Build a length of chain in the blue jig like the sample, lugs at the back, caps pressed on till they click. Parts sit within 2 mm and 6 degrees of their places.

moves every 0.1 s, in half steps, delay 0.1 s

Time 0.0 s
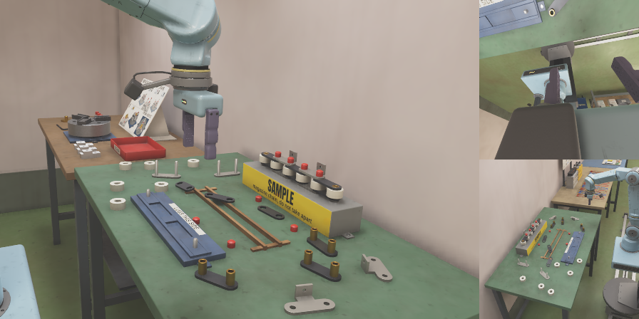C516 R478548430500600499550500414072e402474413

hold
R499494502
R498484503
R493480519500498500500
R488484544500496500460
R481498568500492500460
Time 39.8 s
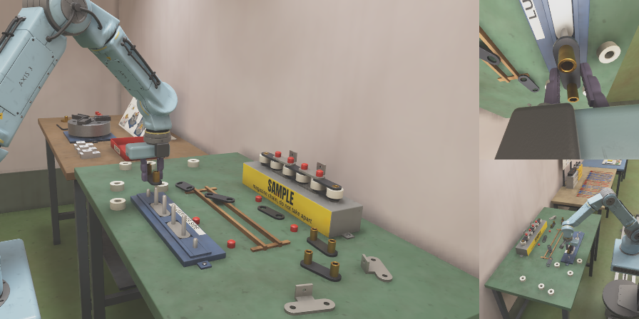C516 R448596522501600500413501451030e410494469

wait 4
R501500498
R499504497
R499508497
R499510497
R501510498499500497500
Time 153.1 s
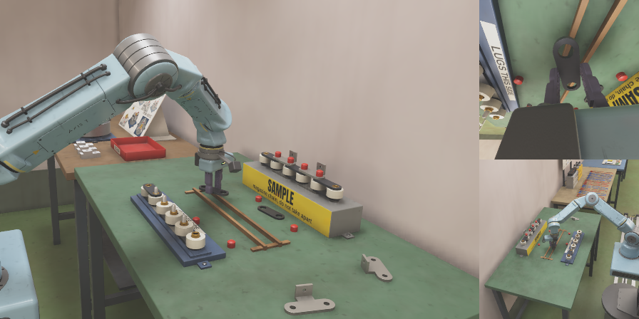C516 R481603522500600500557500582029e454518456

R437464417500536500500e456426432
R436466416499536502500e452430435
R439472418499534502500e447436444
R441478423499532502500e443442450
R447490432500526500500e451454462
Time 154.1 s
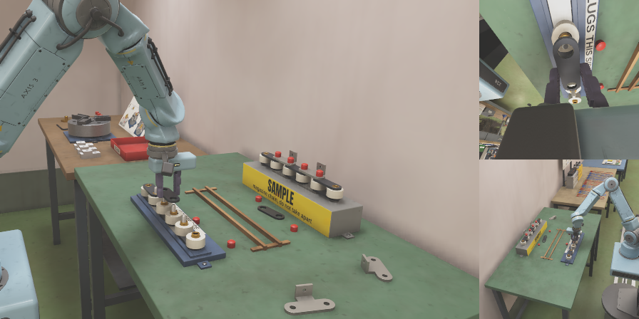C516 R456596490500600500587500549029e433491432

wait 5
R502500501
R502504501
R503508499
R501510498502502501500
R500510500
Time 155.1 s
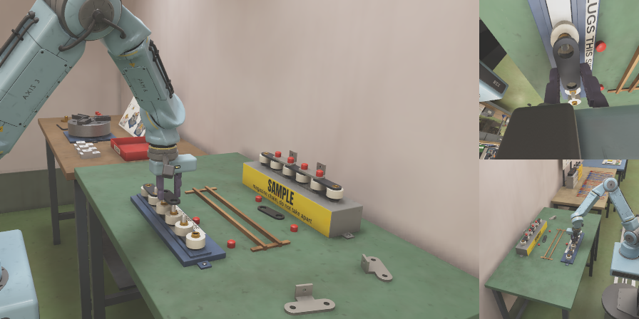C516 R457597490500600500587500549029e434492433

R500510500500500500500
R500510500
R500508500
R500508500
R500510500
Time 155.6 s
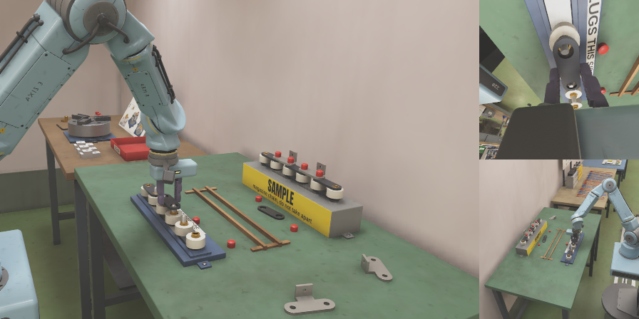C516 R457600490499600501588500548029e436493433

R500510500
R500510500
R500508500
R500508500
R500506500
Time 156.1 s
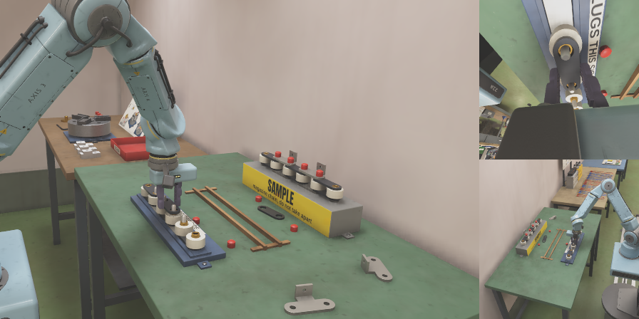C516 R457603490500600501588500548029e437494434

hold
hold
R500502500500500500514
R500500500500500500509
hold
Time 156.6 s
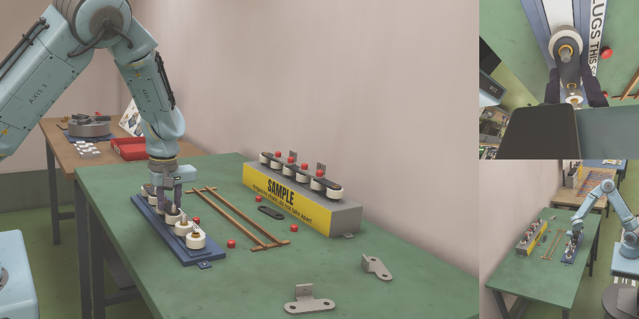C516 R457603490500600500588500548032e438494435

hold
hold
R498500499
R497498498
R497488498
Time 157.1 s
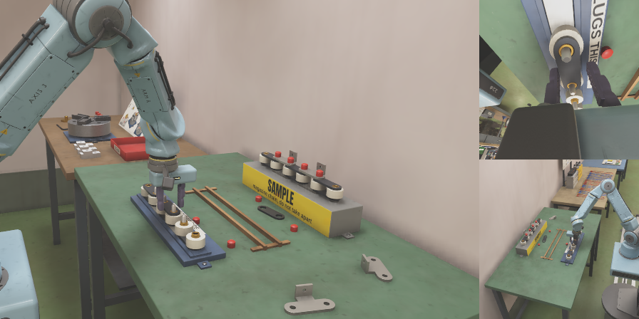C516 R457603490500600500588500548039e438494435

R502478501500502500500
R515474506502510501500
R527478513502520501506
R531486514502528501500
R530494516503534502500
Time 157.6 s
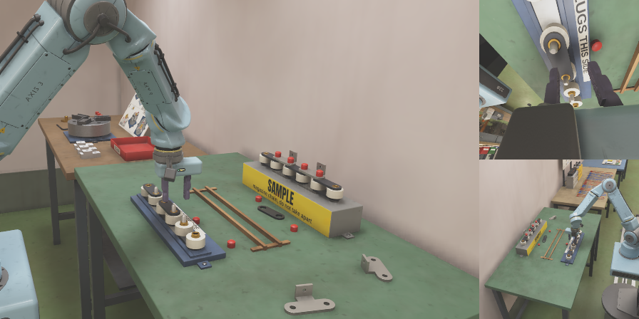C516 R460598492499600501592500539044e436493434

R529496514503536502497
R529498514503536502500
R529500514504538500500
R529502514503538499500
R529500514503536499500
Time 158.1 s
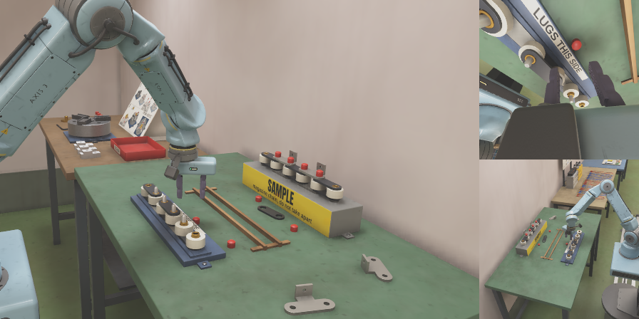C516 R468597495499600505600500505042e438495436

R529500514503536499500
R530502513504536500500
R529504514504536500500e511512509
R530504513503536499500e510510511
R530502513503536499500
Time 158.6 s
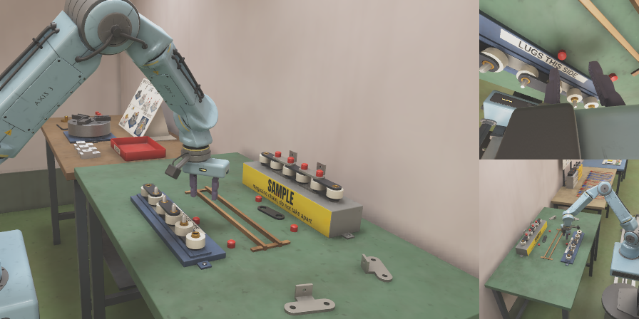C516 R476598499502600508596501470042e440497440

R529502514504536498500
R527504513504536498500
R529502514503538499500
R530502513503536499500
R530504513502536497500
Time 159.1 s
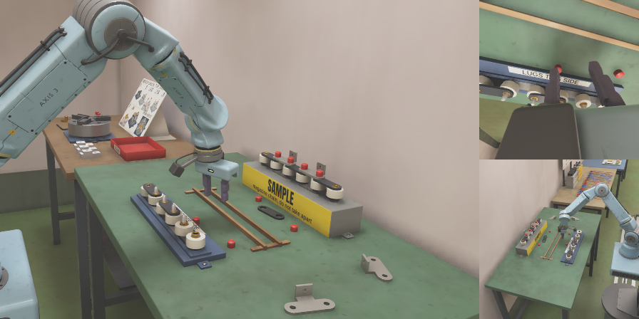C516 R484599503506599509579501439042e441499444

R530504513502536497500
R527502513501536498500
R528502512502536497500
R530504513502536497500
R530504513502536497500
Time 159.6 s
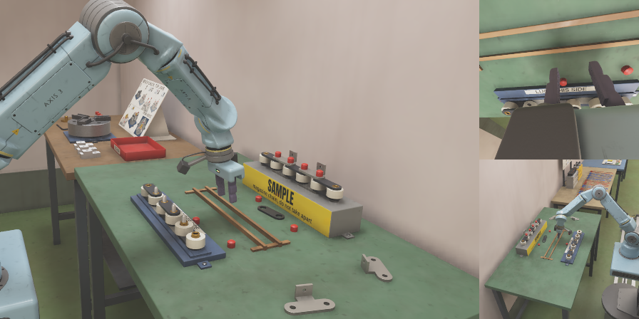C516 R492600506512599508554500416042e442502451

R530504513502538497500
R530502513501538498500
R530502513501536498500
R530504513502536497500
R528504512500536496500e505518524
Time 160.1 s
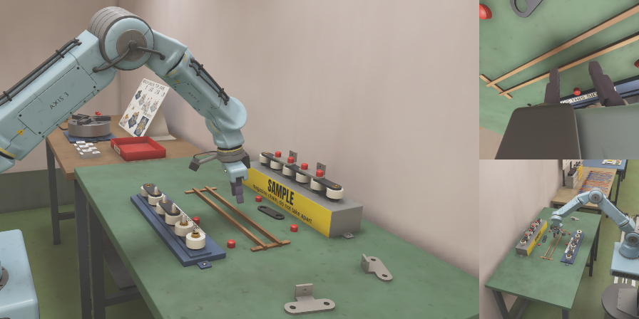C516 R500601510517599504521500402042e442506459

R528504512499536497500
R528504512499536497500
R528502512500536496500
R528504512499536497500
R529504510499536497500
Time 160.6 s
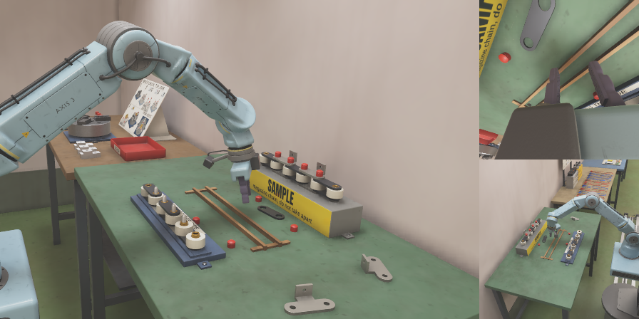C516 R508601513521598497486500401042e443511466

R528506512499536497500
R528504512499536497500
R528506512499536497500
R528506512499536497500
R529506510498536496500
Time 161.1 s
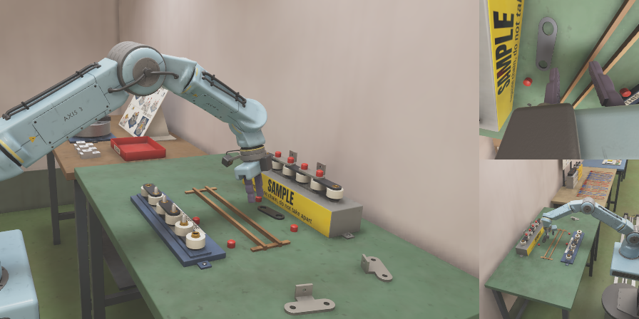C516 R516603516521597489453500412042e445520475

R529508510498536496500
R526510511499536497500
R526512511498534499500
R528516512498528499500
R526520511498524499500
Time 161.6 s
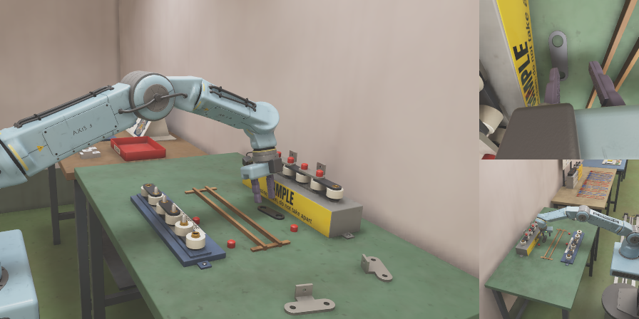C516 R523605519518596480427500432042e449535482

R518522506498514499500
R510520503
R504510500501502498500
hold
R500500500500500500500
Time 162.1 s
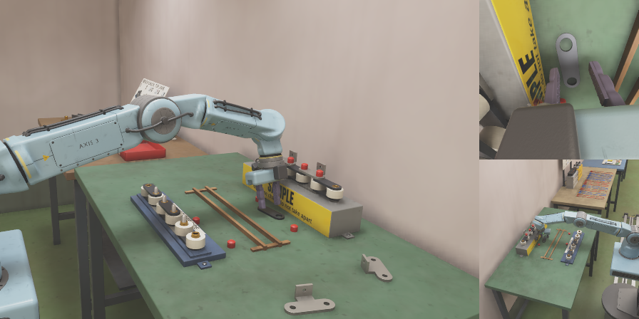C516 R526610521517596478421500439042e452547485

hold
hold
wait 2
R502510501
R502520501500498500500
R502524501
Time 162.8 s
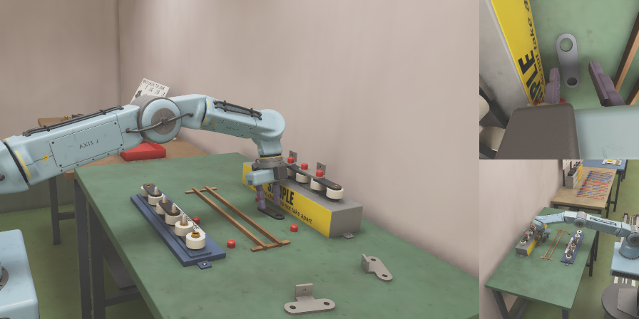C516 R526610521517596478421500439042e452548485

R500520500
R500512500
hold
hold
R500500500500500500460
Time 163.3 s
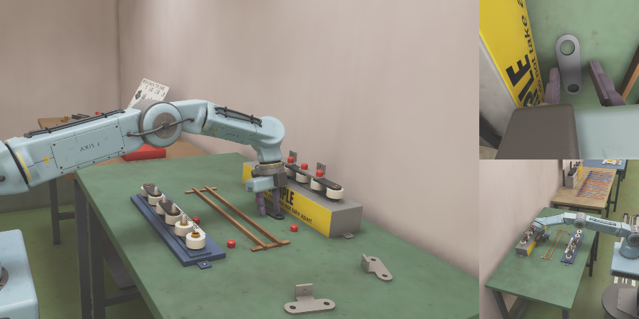C516 R527614521517596478421500438042e453550485

hold
hold
hold
hold
hold
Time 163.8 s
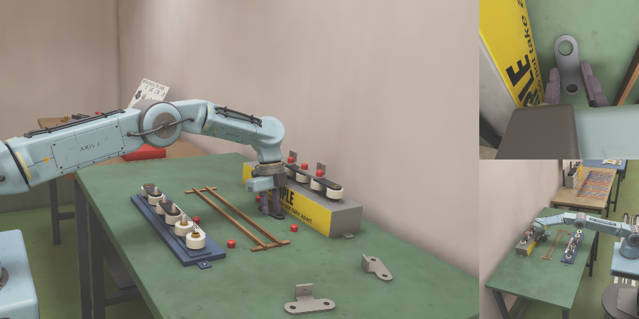C516 R527614521517596478421500438030e453550485

hold
hold
R500488500
R500474500
R497458498500498500500
R494452494500496500500
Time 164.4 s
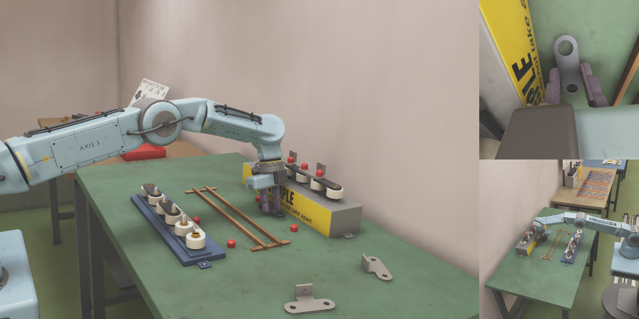C516 R527612521517596478421500438029e453549485

R488454486500486500500
R481466477500476500500
R479476476500468500500
R480484479498464499500
R480488479498464499500e485440466
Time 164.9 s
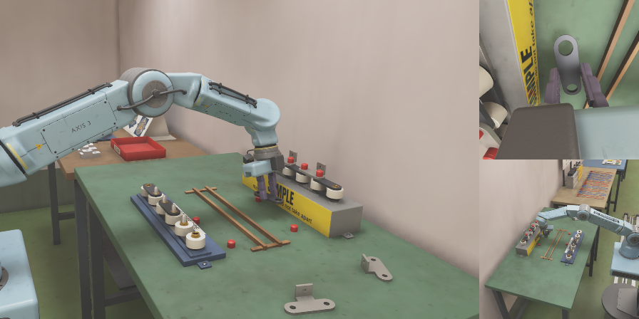C516 R523602516520596482433500426029e448531480

R478488478500464500500
R479490476500466500500
R478492478500464500500
R477492480500464500500
R480492479500464500500
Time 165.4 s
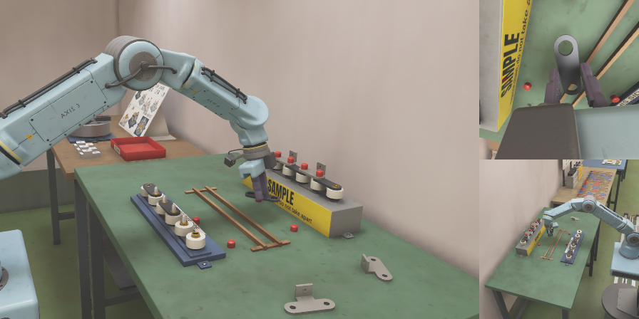C516 R517599510526596490462500407029e444516471

R478494478500464500500
R479494476500464500500
R479494476500464500500
R478494478500464500500
R478494478500462500500
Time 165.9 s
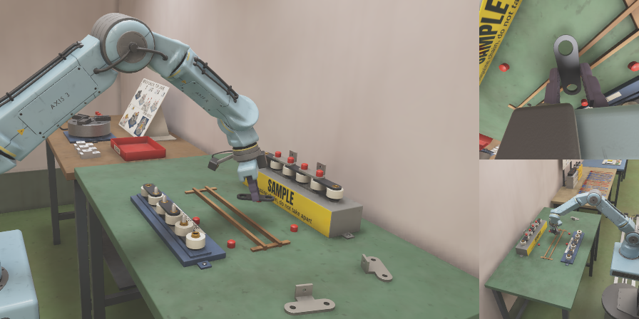C516 R512598504528596499496500400029e442507461

R478494478500464500500
R479494476500464500500
R478494478498464499500
R478494478498464499500
R478494478500464500500
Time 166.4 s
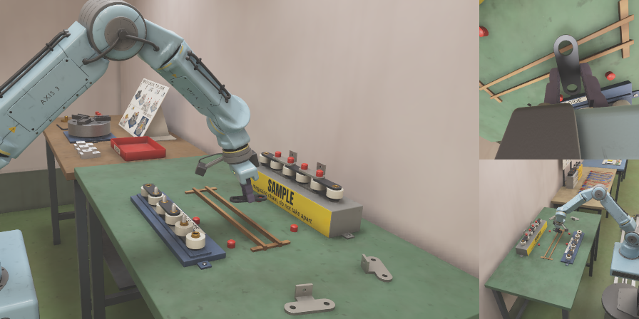C516 R506596498526596508531500405029e441501450

R477494475500464500500
R479494476500464500500
R476496477500464500500
R477496475500464500500
R476494477500464500500e504496446
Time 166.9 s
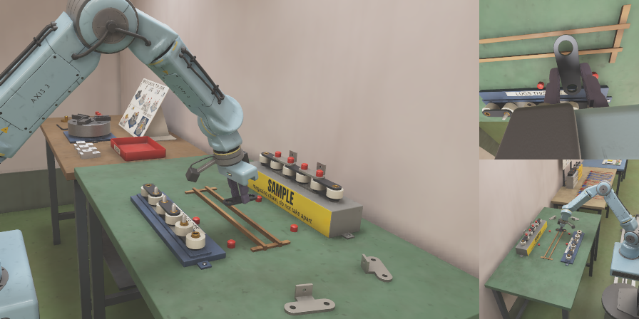C516 R500595492522596517561500421029e440497439

R476494477500464500500e504498446
R477496475500464500500
R478496478500464500500
R478496478500464500500
R477496475500464500500
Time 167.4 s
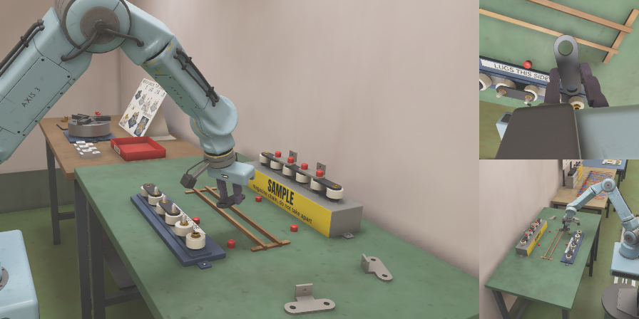C516 R493594486515596523585500447029e440496425

R477494475500464500500
R477494475500464500500
R476496477500464500500
R475496476500462500500
R476496474500464500500
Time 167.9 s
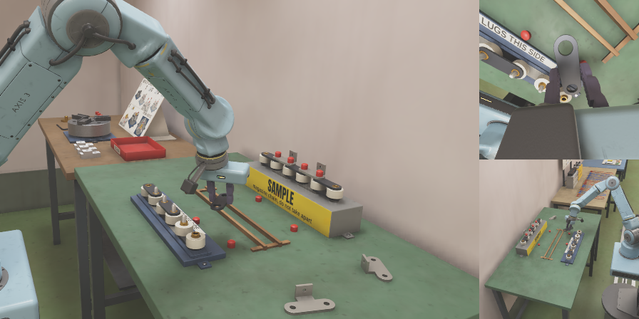C516 R487592479506596527598499479029e440496414

R477496475500464500500
R477498475499464502500
R477498475499464502500
R477498475500464500500
R476498474500464500500
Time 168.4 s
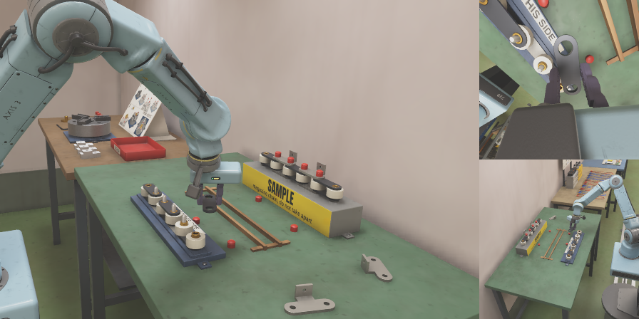C516 R480591472496596527599500514029e440498404

R476500474500466500500
R476502474500466500500
R477508472500472500500
R478512473500478500500
R483516481500488500500
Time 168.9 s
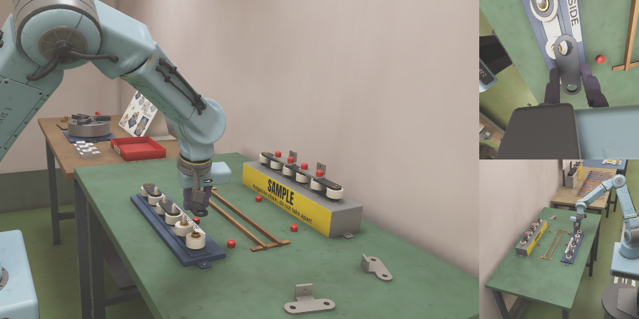C516 R474592465488596525590500544029e439500396

R492518490500494500500
hold
hold
R499500502
hold
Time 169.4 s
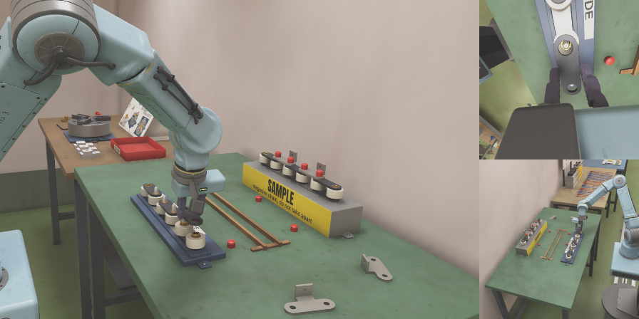C516 R472595462487596524587500550029e439501394

hold
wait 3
R501504498499502502500
R503508499
R502508501497500501500
R500508500497500501500e509508501
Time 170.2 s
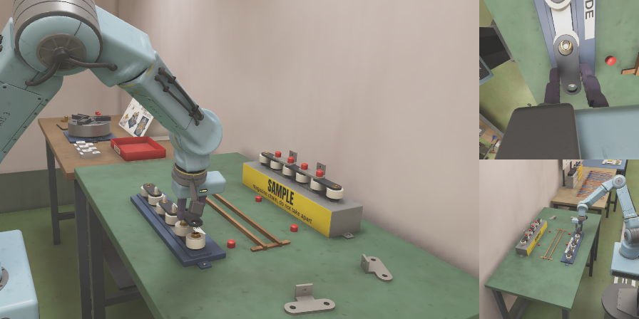C516 R472596462486596524587501549029e440502394

R500508500
R500510500
R499510502
R500512500
R500512500
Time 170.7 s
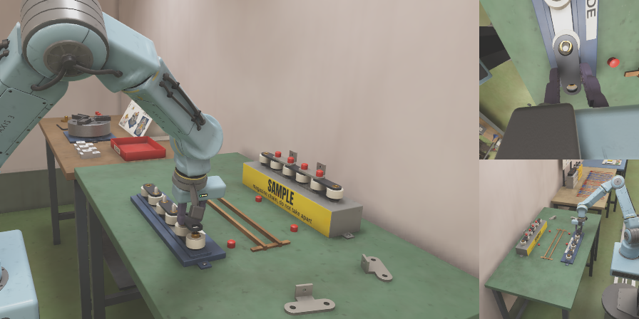C516 R472599463486596523587502549029e442503395

R500510500
R500510500
R501510498
R500510500
R500508500
